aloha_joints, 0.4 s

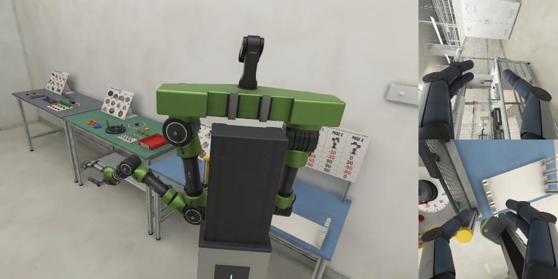R joints 7 4 128 18 -99 134, 494 -265 1080, 8 -24 -97, -73 -67 10, 59, tips 0 -39 145, 12 37 147, -12 38 147. L joints 77 -17 140 0 -77 0, 181 660 1176, 22 97 -7, -2 -7 -100, 49, tips 0 34 146, 12 -33 146, -12 -32 146. Torso joints 734. Base. Camera -816 107 1842, 91 1 -41, 4 -100 6
[1.348, -0.300, 2.449, -0.001, -1.349, 0.000, 0.39, 0.000, 0.034, 0.146, 0.012, -0.033, 0.146, -0.012, -0.032, 0.146, 0.114, 0.067, 2.229, 0.319, -1.727, 2.335, 0.47, 0.000, -0.039, 0.145, 0.012, 0.037, 0.147, -0.012, 0.038, 0.147, 0.734, 0.000, 0.000, 0.000]

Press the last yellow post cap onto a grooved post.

[1.347, -0.300, 2.449, -0.002, -1.349, 0.001, 0.39, 0.000, 0.034, 0.145, 0.012, -0.033, 0.146, -0.012, -0.033, 0.146, 0.307, 0.007, 2.251, 0.264, -1.647, 1.962, 0.48, 0.000, -0.038, 0.146, 0.012, 0.038, 0.147, -0.012, 0.038, 0.146, 0.734, 0.000, 0.000, 0.000]
